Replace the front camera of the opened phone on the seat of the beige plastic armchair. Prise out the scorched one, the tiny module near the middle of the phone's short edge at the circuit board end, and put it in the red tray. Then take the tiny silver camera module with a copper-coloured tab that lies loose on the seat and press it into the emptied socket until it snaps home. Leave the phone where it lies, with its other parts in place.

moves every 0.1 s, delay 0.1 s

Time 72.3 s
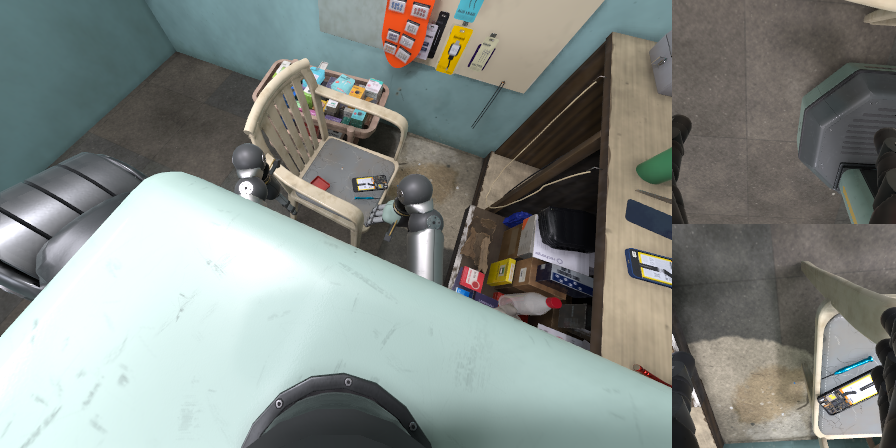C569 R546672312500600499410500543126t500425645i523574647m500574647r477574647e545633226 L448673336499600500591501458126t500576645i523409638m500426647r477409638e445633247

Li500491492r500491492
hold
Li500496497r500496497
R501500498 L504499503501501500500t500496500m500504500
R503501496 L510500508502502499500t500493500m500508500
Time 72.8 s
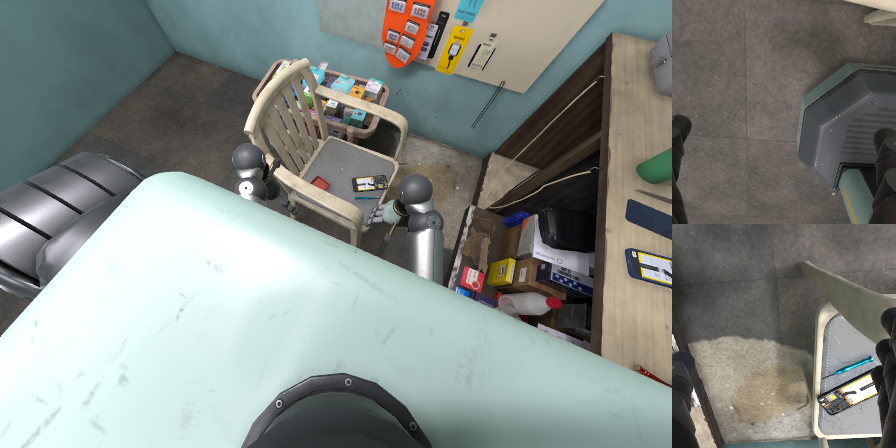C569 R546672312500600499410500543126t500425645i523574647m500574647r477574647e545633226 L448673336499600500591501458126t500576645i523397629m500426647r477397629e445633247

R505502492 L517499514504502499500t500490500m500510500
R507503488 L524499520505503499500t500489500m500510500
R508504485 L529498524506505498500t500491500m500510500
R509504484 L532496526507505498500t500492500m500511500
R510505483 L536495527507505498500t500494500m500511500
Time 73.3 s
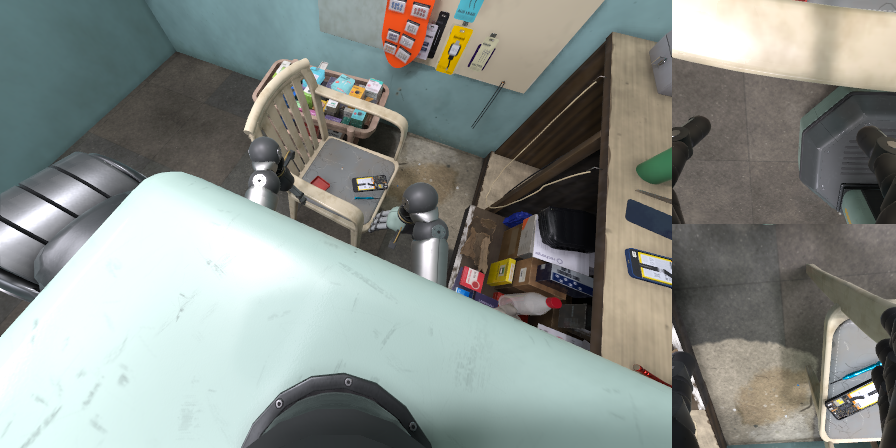C569 R549674307500600499409500543126t500425645i523574647m500574647r477574647e545634221 L460673347502600509588502452103t500562646i523397629m500441647r477397629e446634253

R511505482 L538494527508506497500t500494500m500511500
R510505483 L539492526508506496500t500494499m500511498
R509504485 L540491525508506496500t500493499m500511493
R506503489 L541490525508506497500t500492499m500511489
R504502492 L541488524508506497500t500491499m500511486
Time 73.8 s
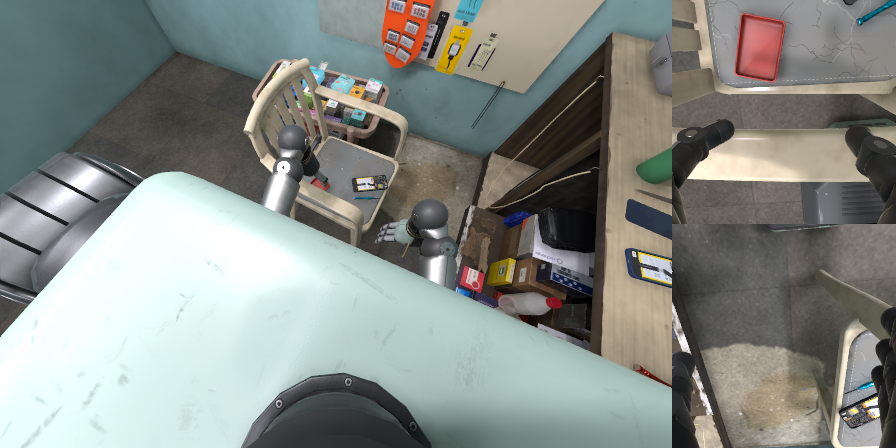C569 R554677298500600499410500543126t500425645i523574647m500574647r477574647e545634213 L481669362509597522582505443076t500553645i523397629m500459643r477397629e450635264

R503501495 L538487521508506496500t500491497m500510490
L535488517507505496500t500491493m500510494
L524491510505504498500t500491490m500510498
L510495504t500490488m500510500
L501499500t500490490m500511500
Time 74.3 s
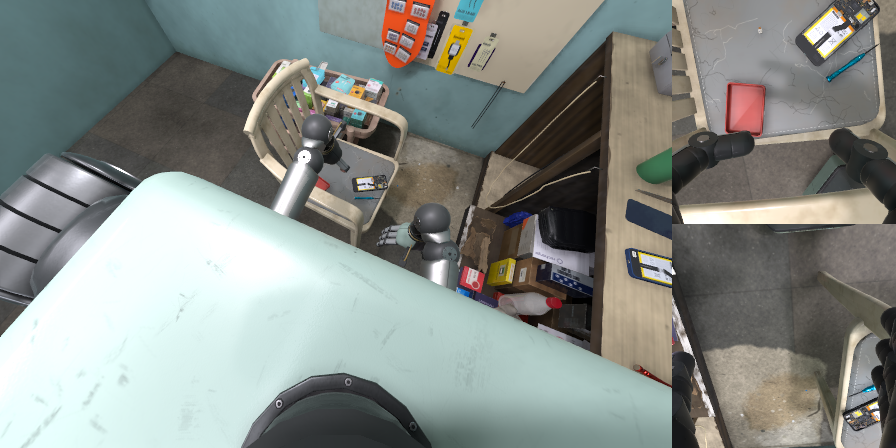C569 R555677297500600499410500543126t500425645i523574647m500574647r477574647e545634210 L499664371516594531577508436047t500539638i523397629m500475631r477397629e455634273

Lt500491493m500505500
Lt500492497m500505500
R500499499 Lt500493500m500503500
L500499499t500494501
Lt500493500
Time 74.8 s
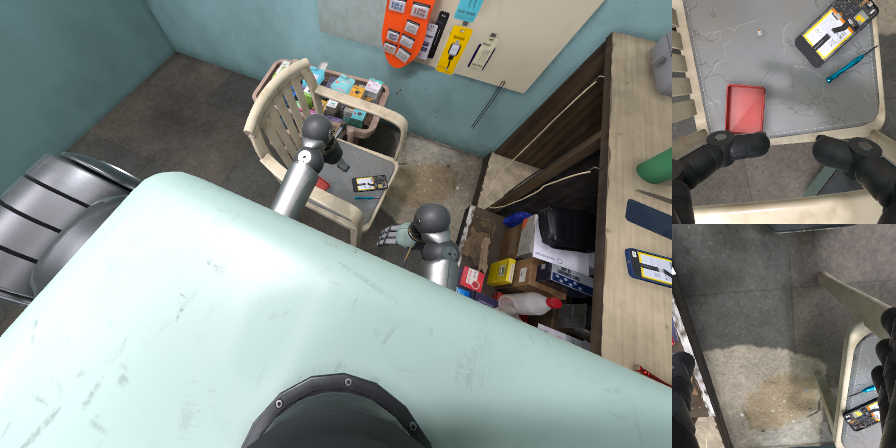C569 R555677297500600499410500543126t500425645i523574647m500574647r477574647e545634211 L499664371516594531577508436026t500527629i523397629m500484631r477397629e455634273

L500498499
Lt500495500
L500499499t500496500
Lt500496500
Lt500499499m500503499
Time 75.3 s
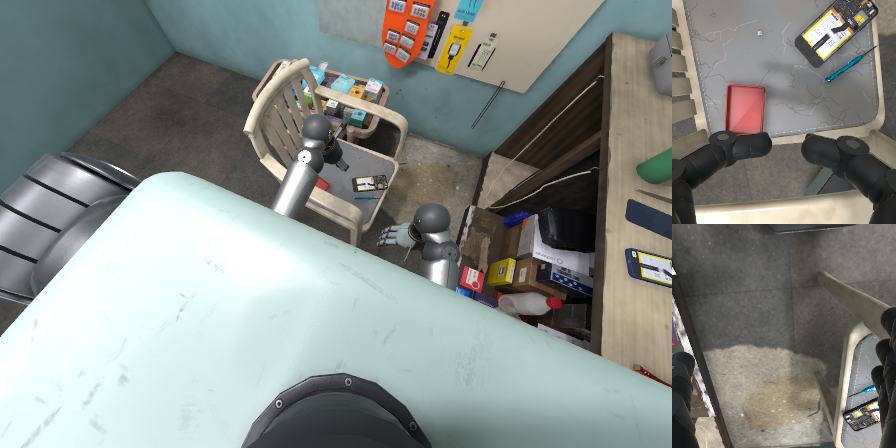C569 R555677297500600499410500543126t500425645i523574647m500574647r477574647e545634210 L499664371516594531577508436018t500520629i523397629m500485631r477397629e455634273

L503498501501500499500t500496497i500502502m500509496r500502502
L511496504502502499500t500498500i500501500m500500499r500501500
L521493509504504499500m500498501
L531490513506505498500i500499499r500499499
L542486515508507497500i500496496r500496496
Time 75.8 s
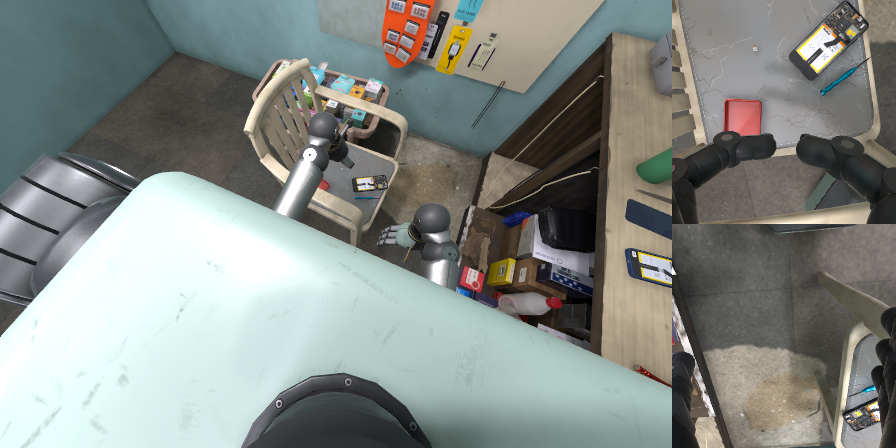C569 R555677297500600499410500543126t500425645i523574647m500574647r477574647e545634210 L505662374519592535574510434013t500517629i523401632m500487630r477401632e457634275

L552483516510509497500i500496496r500496496e510495522
L561479516511510496500i500496496r500496496e510493527
L569475514512512494500i500498498r500498498e514490530
L577472509512515493500e517488532
L583470503512517493500e519485534
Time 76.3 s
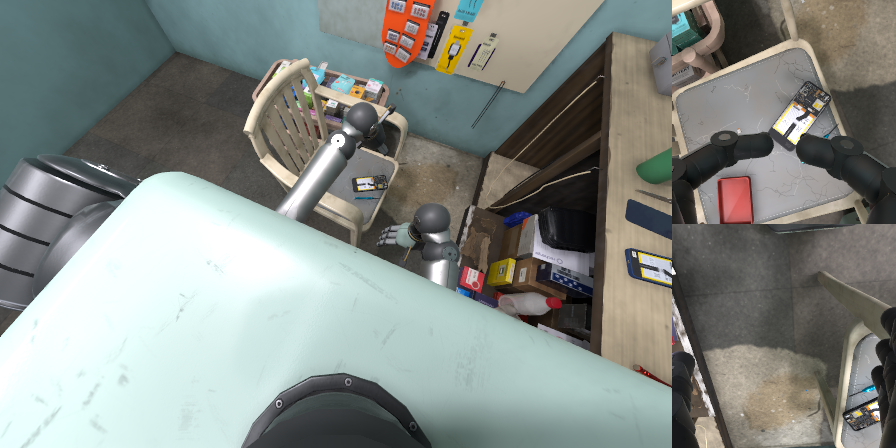C569 R555677297500600499410500543126t500425645i523574647m500574647r477574647e545634210 L538652383533582547562519424014t500517629i523401632m500486631r477401632e462630288

L584471495512519493500e520481535
L581474487510520493500e518478535
L576478480508521494500i500497498r500497498e518475536
L566485476505521496500e518472536
L556493473503522498500i500496496r500496496e517468536
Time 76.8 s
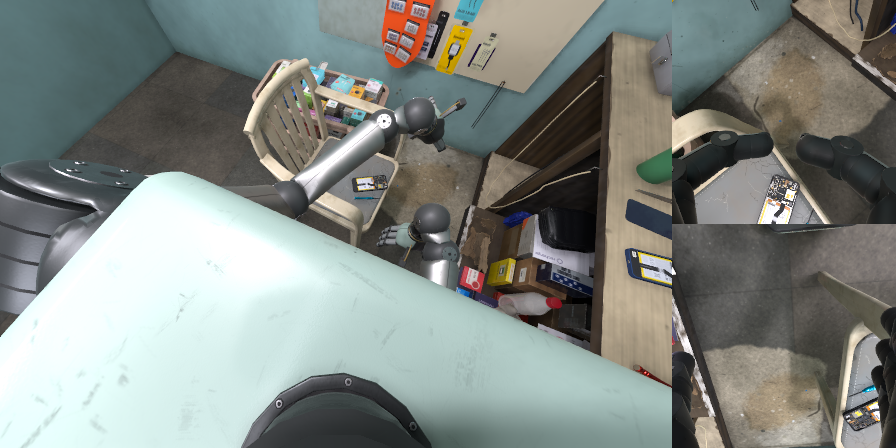C569 R555677297500600499410500543126t500425645i523574647m500574647r477574647e545634210 L582638378557569544534529410014t500517629i523400632m500486631r477400632e472619308

L542501473500521501500e515465535
L526508476498519504500e514463533
L510513483495516508500i500499499r500499499e513460531
L495516492493512511500e512458528
L482515501493508513500e511457526
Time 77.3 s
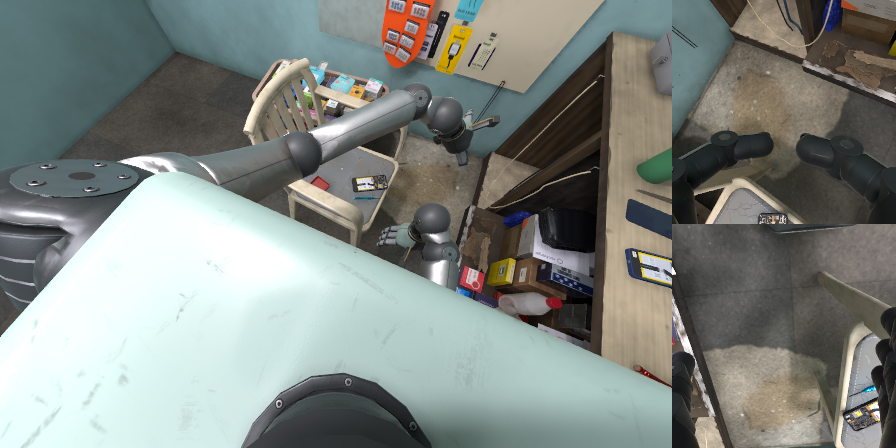C569 R555677296500600499410500543126t500425645i523574647m500574647r477574647e544634210 L599642366563575521500527404014t500517629i523397629m500486631r477397629e480600327

L471512510492504515500e509457522
L464508516492500515500e509459519
L459502520492497515500e508462515
L456496523493494515500e508463512
L457491524494492514500e507463510
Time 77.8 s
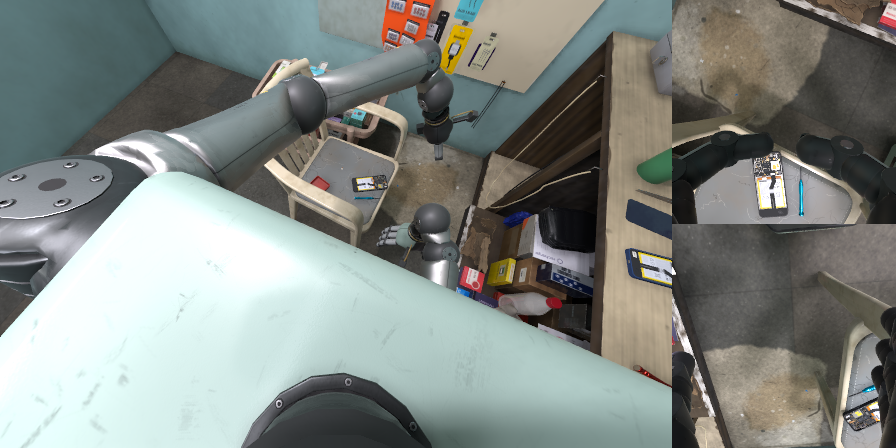C569 R555677296500600499410500543126t500425645i523574647m500574647r477574647e544634210 L583648372544589509492514401014t500517629i523397629m500485631r477397629e484579338

L460488522494492512500e507470506
L463486520495491510500e505474505
L469486516496491509500e505477502
L475488512498493507500e507482502
L483491507499495505500
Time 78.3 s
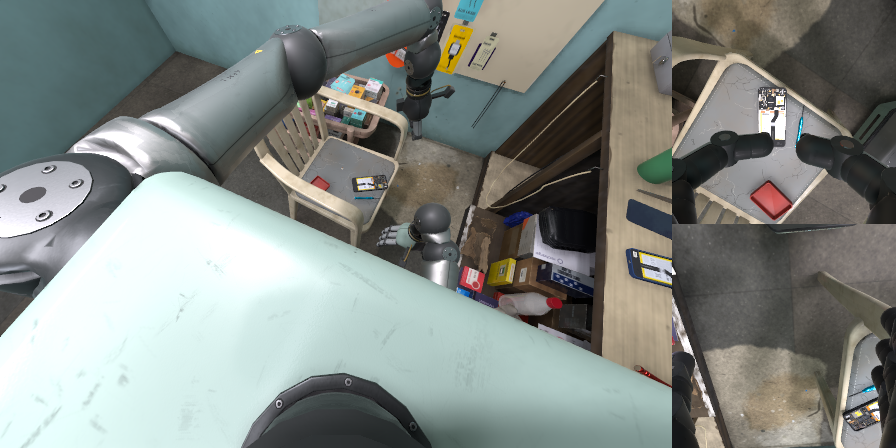C569 R555677296500600499410500543126t500425645i523574647m500574647r477574647e544634210 L562642384523597505507503400014t500517629i523397629m500486631r477397629e485563342

L491494503499497502500
L496497500
hold
hold
L500500499
R500501499 L500501499
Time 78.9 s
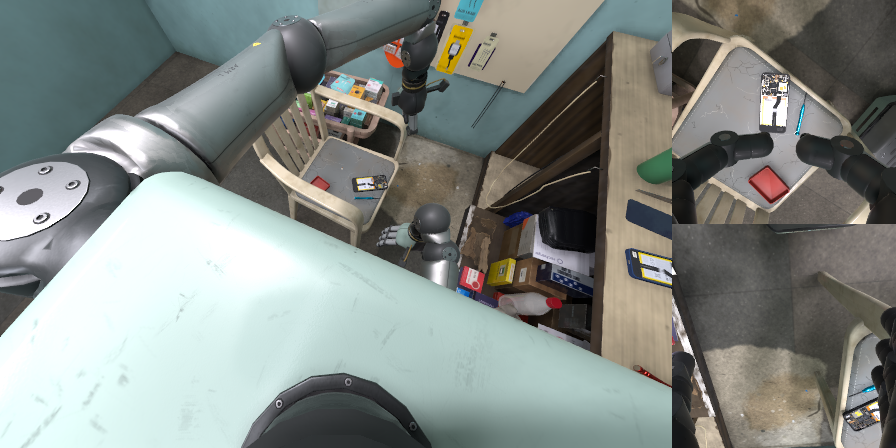C569 R555677296500600499410500543126t500425645i523574647m500574647r477574647e544634210 L557640387519598504512502401014t500517629i523397629m500486631r477397629e485560343

R500505500e500506502 L499505499e504504498
R499509499e500511502 L499509499e504509499
R499513499e500515502 L499512499e503513499
R500516500e500517502 L500515498e503516499
R500519500e500519502 L499519498e503520498
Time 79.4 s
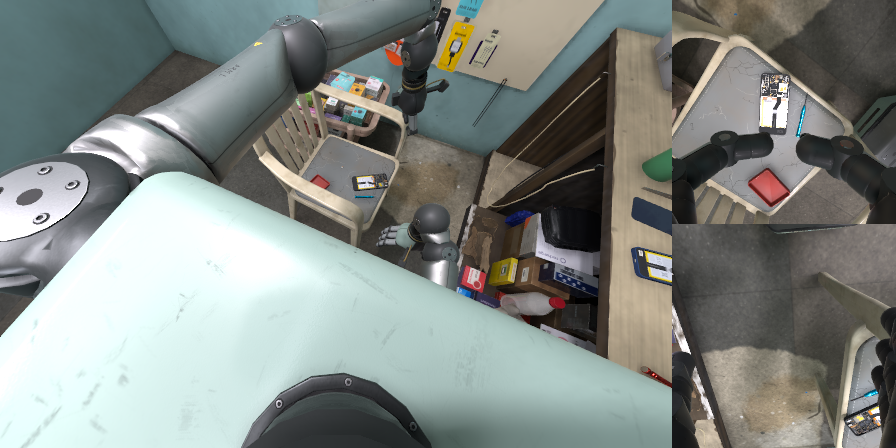C569 R555678296500600499410500543126t500425645i523574647m500574647r477574647e545634210 L557640387519598504512502401014t500517629i523397629m500486631r477397629e485560343

R500523499e501520501 L499523499e504522498
R500523499e502520500 L499523499e504521498
R500522499e502520500 L500522498e503521498
R499519500e500520501 L500519498e503519499
R499519499e500521502 L499519499e503520499
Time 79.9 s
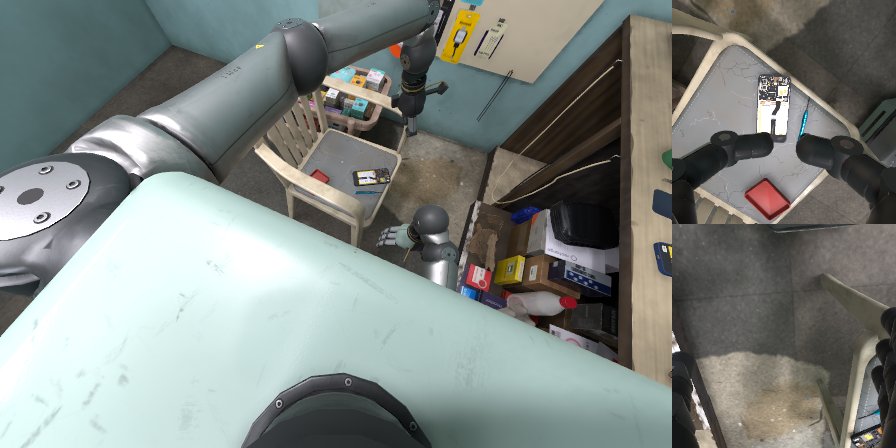C569 R555679296500600499410500543126t500425645i523574647m500574647r477574647e545634210 L557642387519598504512502401014t500517629i523397629m500486631r477397629e485561342

R500519499e499521502 L499518499e503520499
R500520500e500520501 L499519499e503520499
R500519500e500520502 L499518499e503519499
R500520499e500520501 L499519498e503520499
R500519499e500520501 L499519498e503520499
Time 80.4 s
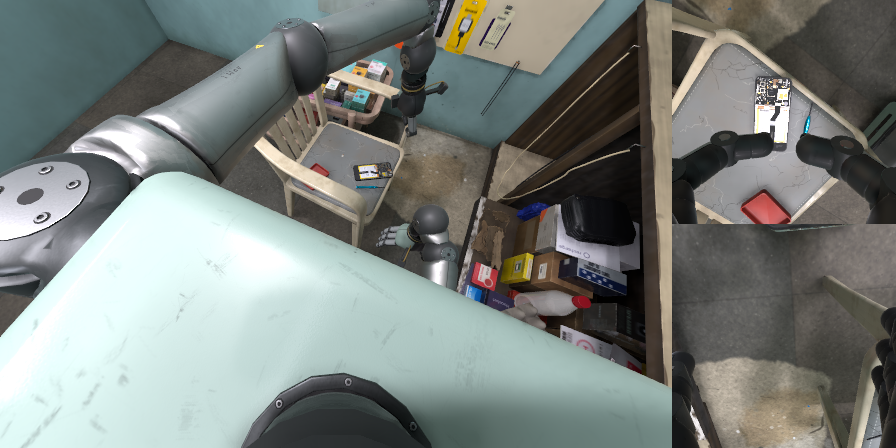C569 R555679296500600499410500543126t500425645i523574647m500574647r477574647e545634210 L557642387519598504512502401014t500517629i523397629m500486631r477397629e485561342

R499519499e500520501 L499519499e503520499
R499518500e500520502 L500518499e503519499
R500518500e499520502 L500517499e503519499
R500520500e500521501 L499519499e503520499
R500520499e500521501 L499520499e503521499
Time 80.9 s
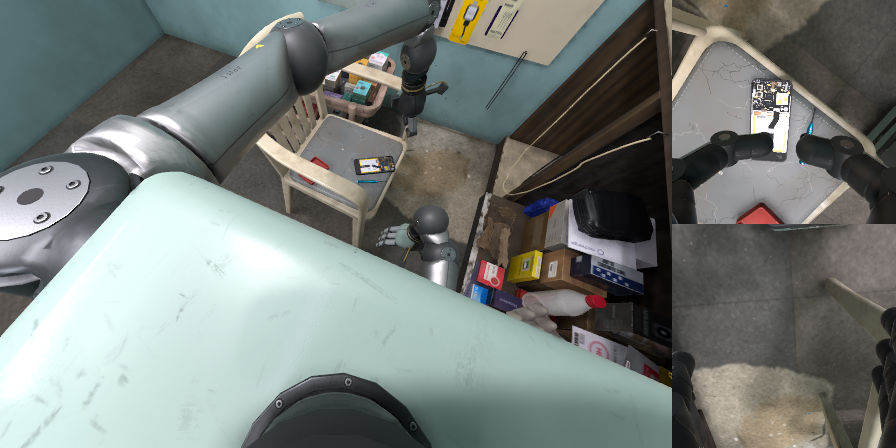C569 R555679296500600499410500543126t500425645i523574647m500574647r477574647e545634210 L557641387519598504512502401014t500517629i523397629m500486631r477397629e485561343

R500520499e500520501 L499520499e503521499
R500519500e500520501 L499519499e503520499
R500519500e500520501 L500518499e503519499
R500518499e499520501 L500517499e503519499
R499519499e500520501 L499519498e503520499
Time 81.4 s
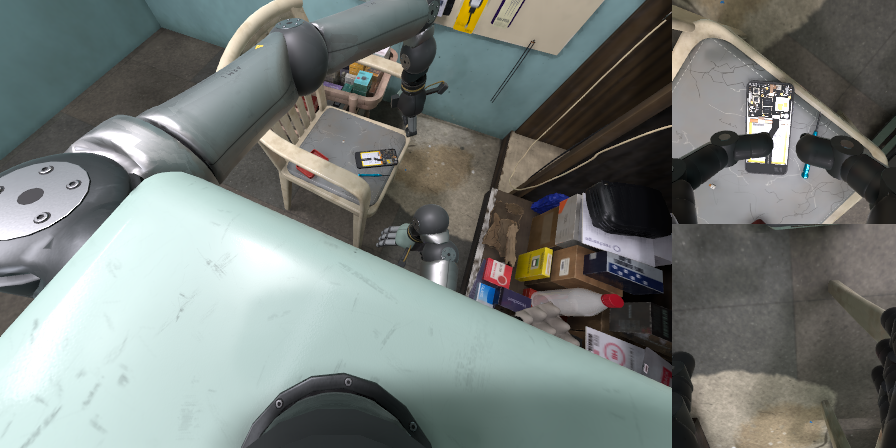C569 R555679297500600499410500543126t500425645i523574647m500574647r477574647e545634210 L557642387519598504512502401014t500517629i523397629m500485631r477397629e485561342

R499518500e500520501 L499519499e502519499
R500519500e500520501 L499519499e502519499
R500519500e500520501 L499518499e503519499
R500520499e500520501 L500520499e503521499
R500519499e500520501 L500518499e503520499
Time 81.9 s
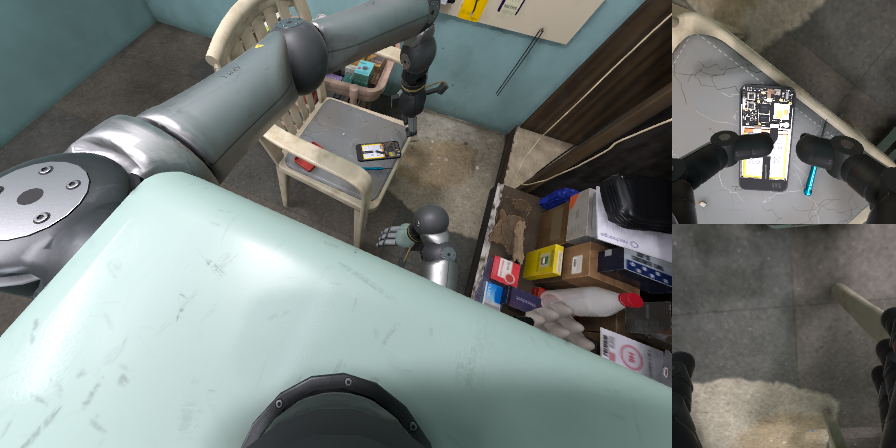C569 R555679297500600499410500543126t500425645i523574647m500574647r477574647e545634210 L557642387519598504512502401014t500517629i523397629m500486631r477397629e485561343

R500518500e499520501 L499518499e502519499
R500519500e500520501 L499519499e502520499
R500519500e500520501 L499519499e503520499
R500519499e500520501 L500518499e503519499
R499518499e499520501 L500517499e503519499
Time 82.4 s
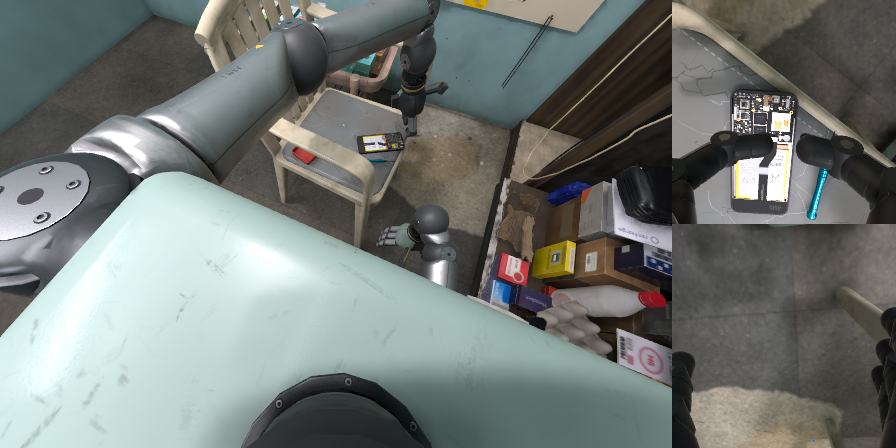C569 R555679297500600499410500543126t500425645i523574647m500574647r477574647e545634210 L557642387519598504512502401014t500517629i523397629m500486631r477397629e485561343

R499515500e498520502 L499515499e502518500
R500511500e498518502 L499511499e501515500
R500507500e499511502 L499506499e502509499
R500503499e500504501 L500502499
hold
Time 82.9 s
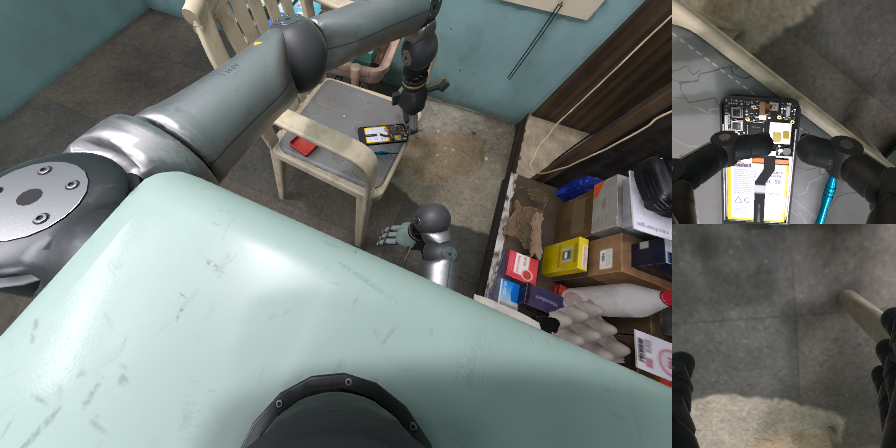C569 R555677297500600499410500543126t500425645i523574647m500574647r477574647e544634210 L557640387519598504512502401014t500517629i523397629m500485631r477397629e485560343

hold
hold
L500503500t500497500m500503500
R500500500 L501506501t500499499m500501499
L502509503t500494497i500503503m500508496r500503503
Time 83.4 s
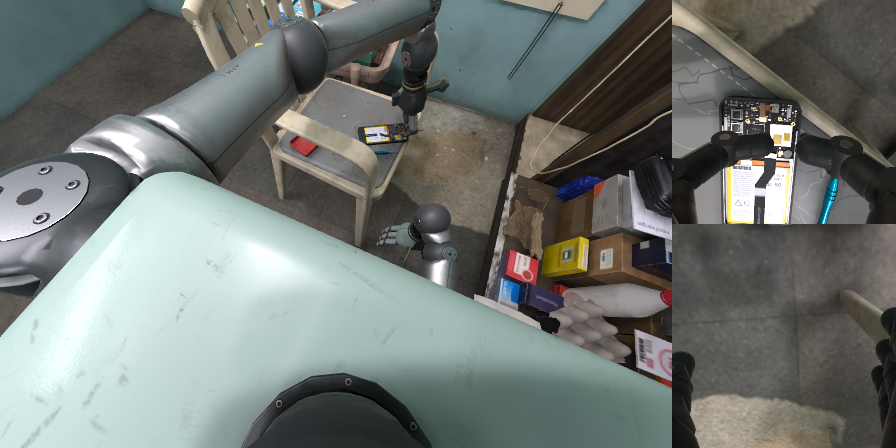C569 R555677296500600499410500543126t500425645i523574647m500574647r477574647e545634210 L557641387519598504512502401012t500516629i523397629m500486631r477397629e485560343

L502511504t500499500i500500501m500501500r500500501
L502513504t500499500m500501500
L502513503t500494497i500502502m500509495r500502502
L501510501t500500501i500500499m500500501r500500499
L500506500t500498500i500499499m500502500r500499499
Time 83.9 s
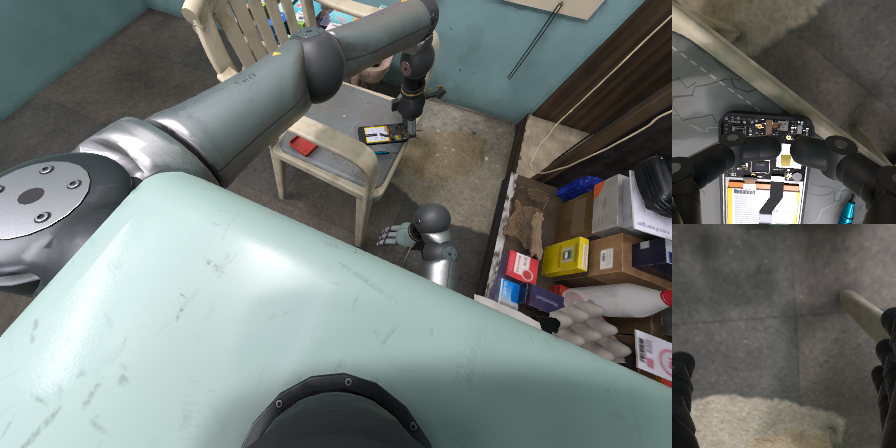C569 R555677297500600499410500543126t500425645i523574647m500574647r477574647e545634210 L559647390519598504512502401001t500512627i523399631m500493627r477399631e492562339

Lt500501502i500497497m500495504r500497497
Li500497497m500497502r500497497
L499499499i500496496r500496496
hold
Li500497498r500497498
hold
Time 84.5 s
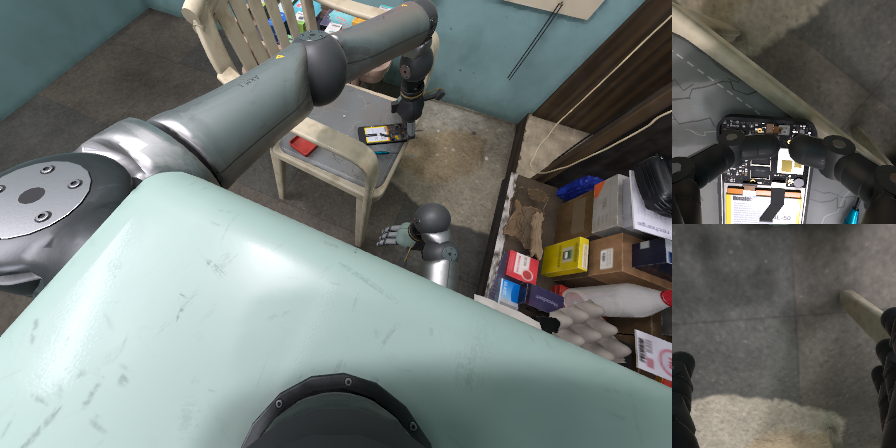C569 R555677297500600499410500543126t500425645i523574647m500574647r477574647e545634210 L559649390519598504512502401005t500512629i523400632m500490630r477400632e493563338

L499501499i500497497r500497497
L499505500i500499499r500499499
L499506500r500499499
L499505499
L499503499
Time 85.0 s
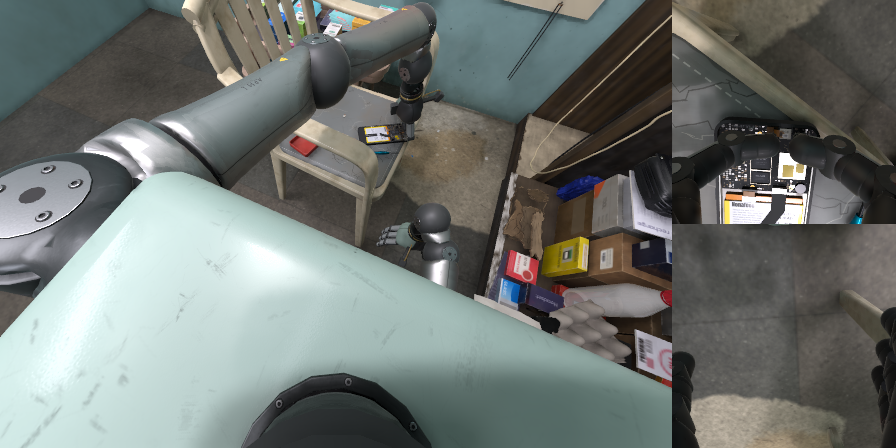C569 R555677297500600499410500543126t500425645i523574647m500574647r477574647e545634210 L559650390519598504512502401005t500512629i523398629m500490631r477397629e494563337

hold
L500500499
L499500499
hold
hold
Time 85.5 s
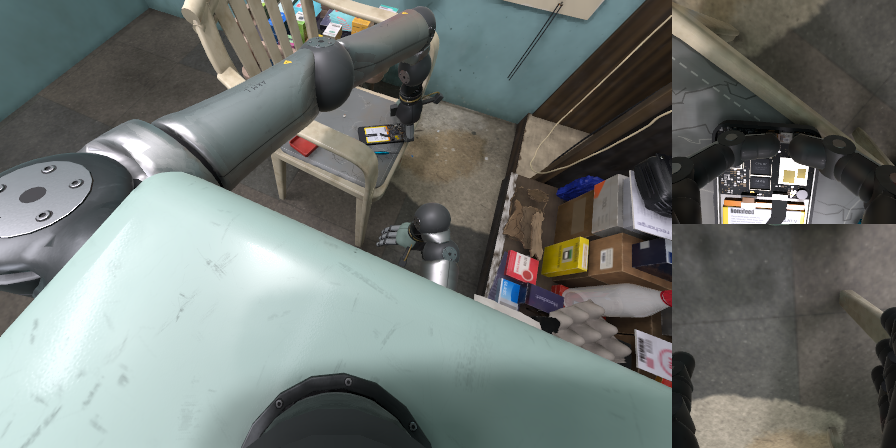C569 R555677297500600499410500543126t500425645i523574647m500574647r477574647e545634210 L559652390519598504512502401005t500512629i523398629m500490631r477397629e496564337

hold
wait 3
L498500498
hold
hold
hold
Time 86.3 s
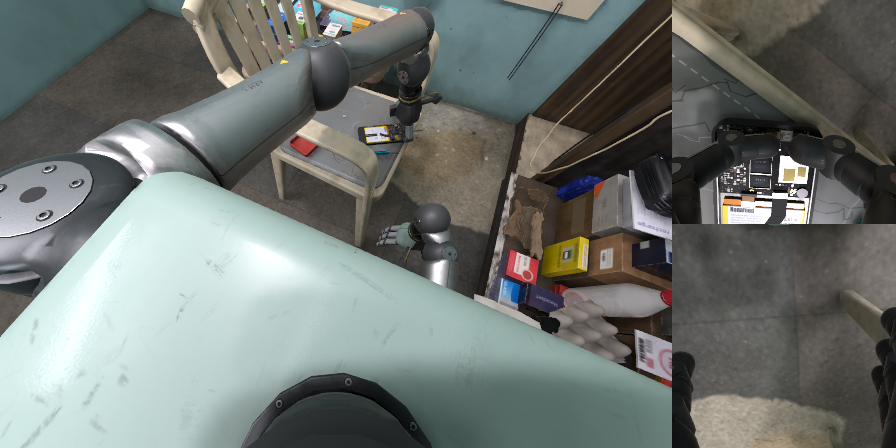C569 R555677297500600499410500543126t500425645i523574647m500574647r477574647e545634210 L558652390519598504512502401005t500512629i523398629m500490630r477397629e494564337

L500498499
L500497499
L500498498
L499500499
hold
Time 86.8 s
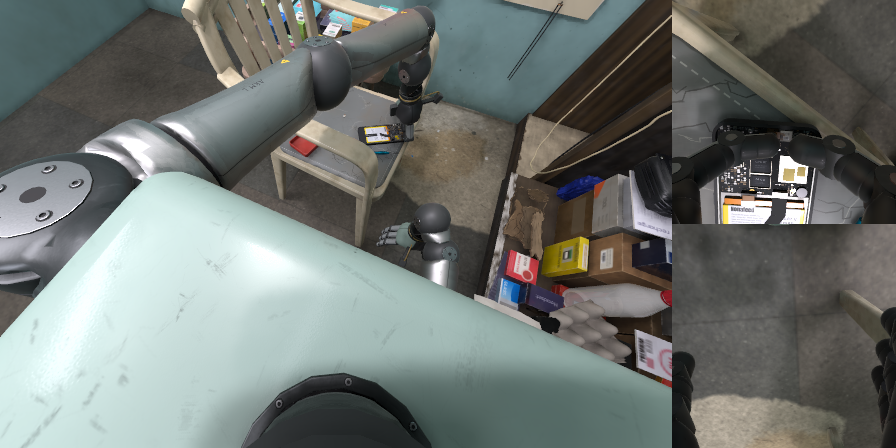C569 R555677297500600499410500543126t500425645i523574647m500574647r477574647e545634210 L559651390519598504512502401005t500512629i523398629m500490631r477397629e495564337

hold
hold
Lt500497500m500503500
Lt500495500m500505500
Lt500501500
Lt500500499m500501499
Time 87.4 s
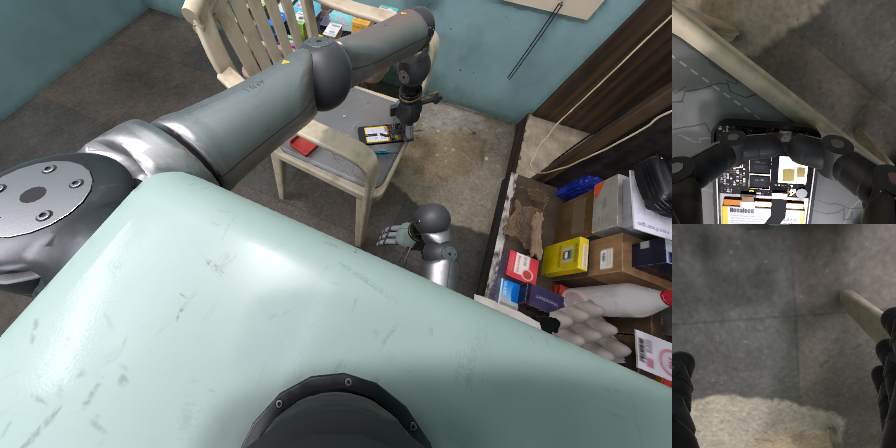C569 R555677297500600499410500543126t500425645i523574647m500574647r477574647e545634210 L559652390519598504512502401002t500511629i523398629m500491631r477397629e495564337

Lt500498498i500502502m500504497r500503502
Lt500496498i500506505m500504497r500506505
Lr500506505
Li500506505r500506505
Li500506505m500505497r500506505
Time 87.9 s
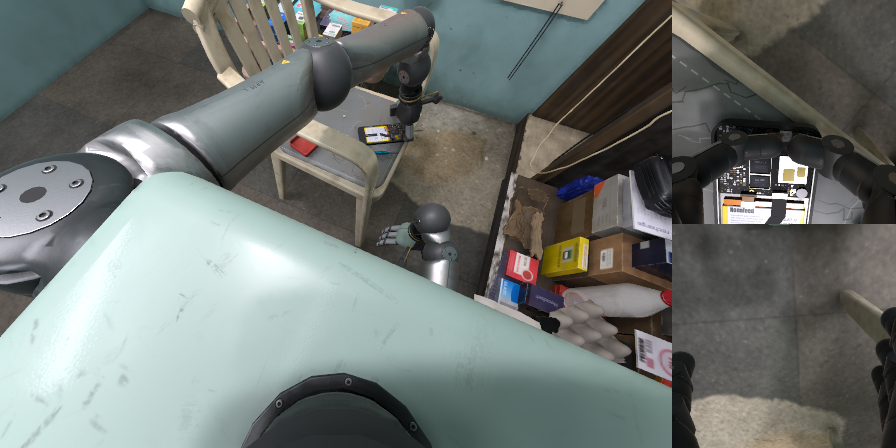C569 R555677297500600499410500543126t500425645i523574647m500574647r477574647e545634210 L559652390519598504512502401002t500511629i523402633m500491631r477402633e495564337

Li500507505r500507505
Li500505503r500507504
L499500498501500501500r500507504
L499500498504500501500i500503502r500507504
L499500498506500500500i500506503r500507504
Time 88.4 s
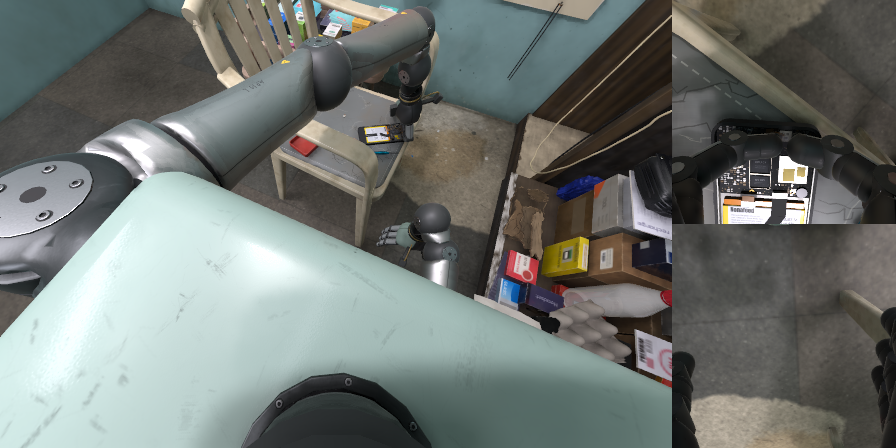C569 R555677297500600499410500543126t500425645i523574647m500574647r477574647e545634210 L559652390519598505512503401002t500511629i523410639m500491631r477408637e495564337

L499499499506500500500
L499499499506500501500r500505503
L500498499507500501500i500503502
L500498499506500500500
L499498499505500500500
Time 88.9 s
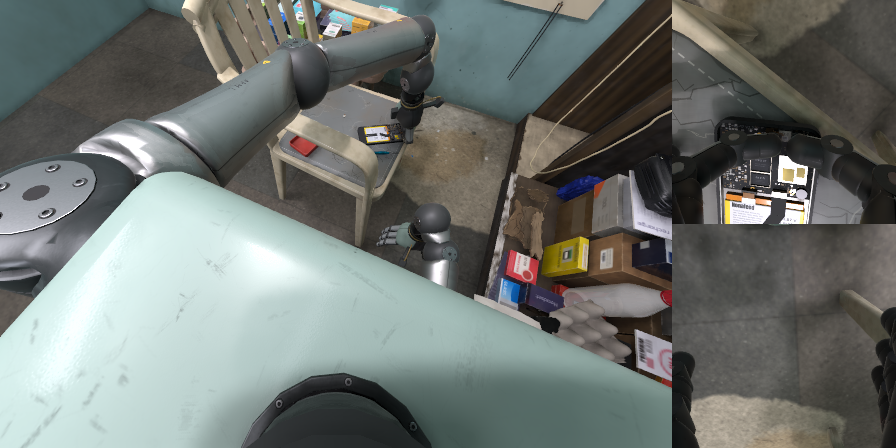C569 R555677297500600499410500543126t500425645i523574647m500574647r477574647e545634210 L559652390517597517512515402002t500511629i523416642m500491631r477417642e485567342

L500497499504500500500
L500496499
L500495499
L500492500499500500500
L500493500
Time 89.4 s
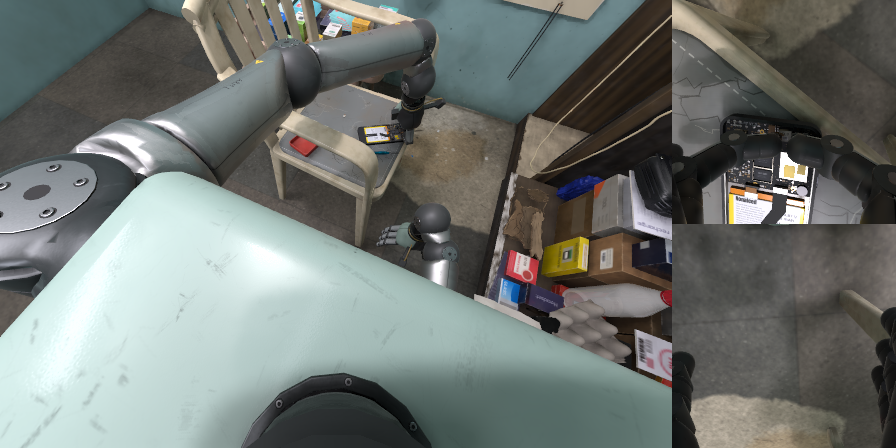C569 R555677297500600499410500543126t500425645i523574647m500574647r477574647e545634210 L558650390517596522512520403002t500511629i523418643m500491631r477418643e482567343

hold
L499499499
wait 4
L500499500
hold
hold
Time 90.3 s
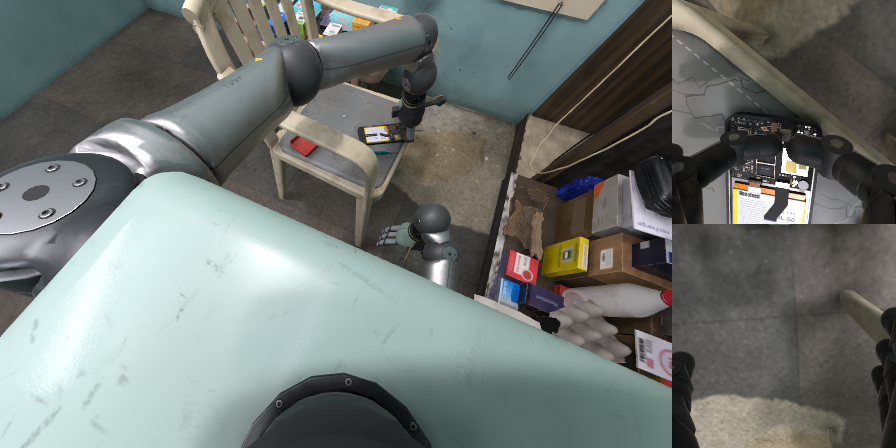C569 R555677297500600499410500543126t500425645i523574647m500574647r477574647e545634210 L558649390517596521512519403002t500511629i523418643m500491631r477418643e483566343

hold
L490492499500501500500
L478486499500503500500
L464484499500508500500
L453486498499514501500
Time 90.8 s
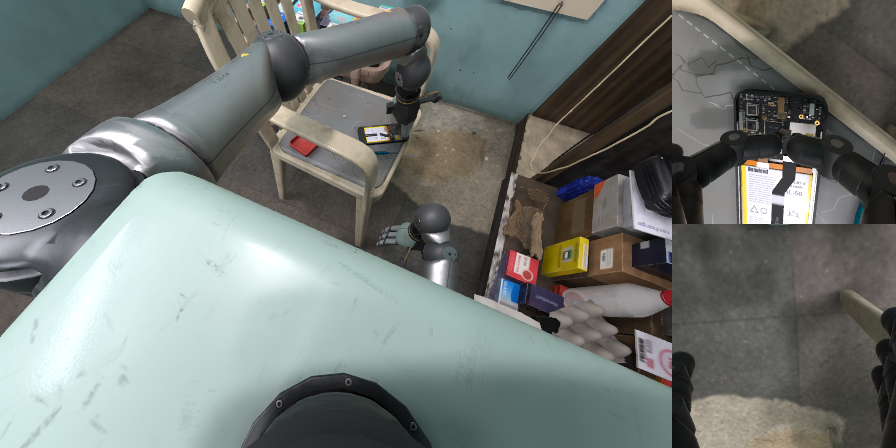C569 R555677297500600499410500543126t500425645i523574647m500574647r477574647e545634210 L552645390517596521508519402002t500511629i523418643m500491631r477418643e477566345

L447489499499520502500e446493511
L446492499499523503500e447485508
L446495498499525503500e449485504
L445497497499526502500
L445499498499526502500
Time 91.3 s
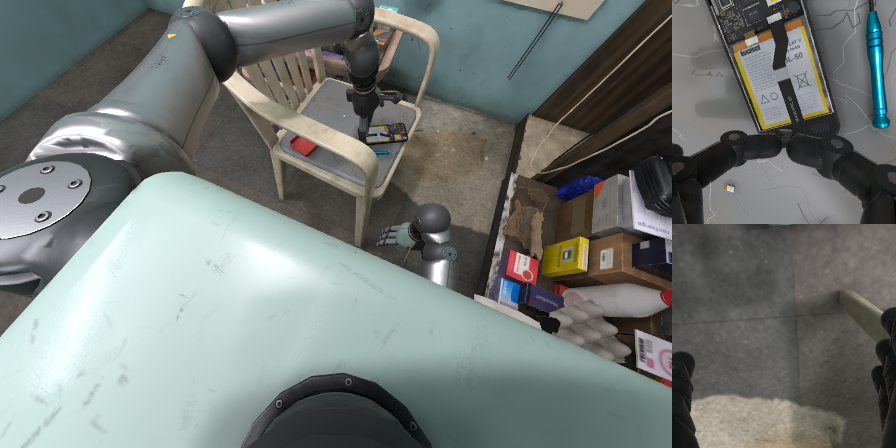C569 R555677297500600499410500543126t500425645i523574647m500574647r477574647e545634210 L523641389520597512467518407002t500511629i523418643m500491631r477418643e447561351

L446501498499526503500
L445503498500526503500
L446505498500524502500
L448509497500520502500
L450512497500516502500e470498489
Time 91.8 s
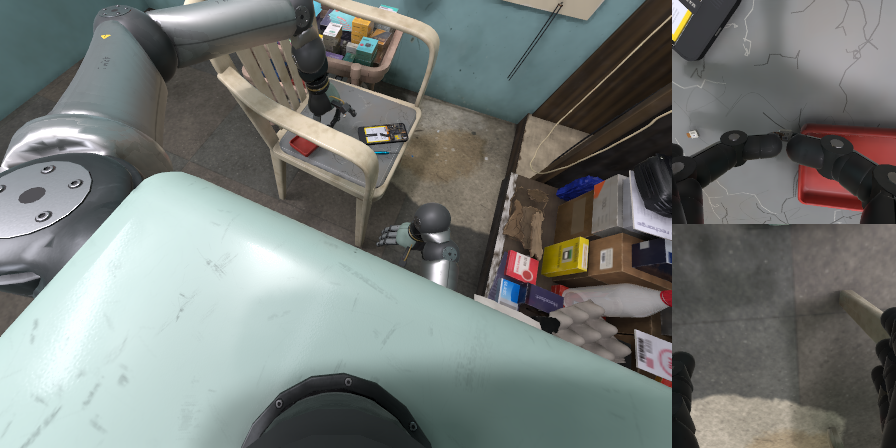C569 R555677297500600499410500543126t500425645i523574647m500574647r477574647e545634210 L497642388520598504431517430002t500511629i523418643m500491631r477418643e423559347

L463512498500510501500e478498491
L477511499
L490510499
L497509499
L500506499
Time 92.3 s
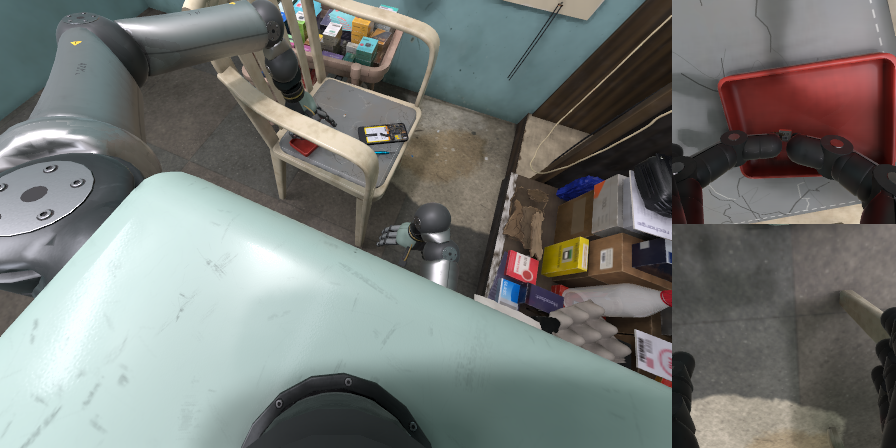C569 R555677297500600499410500543126t500425645i523574647m500574647r477574647e545634210 L479649387519598500420516442002t500511629i523418643m500491631r477418643e412559342

L500503500
L501501500
hold
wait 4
L501498499
hold
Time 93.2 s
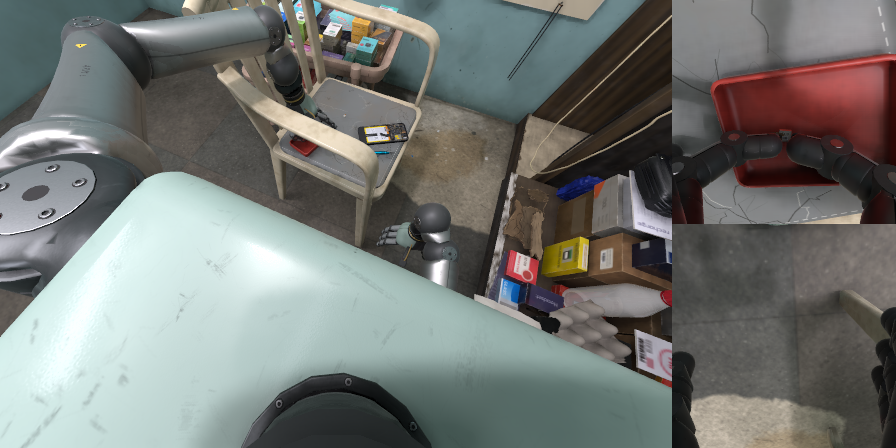C569 R555677297500600499410500543126t500425645i523574647m500574647r477574647e545634210 L479651387519598500420516441002t500511629i523418643m500491631r477418643e412560342

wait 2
Lt500499499m500503498
Lt500499500m500501500
Lt500501500m500499500
hold
Lt500502500m500498500
Lt500504500i500492495m500495500r500492495
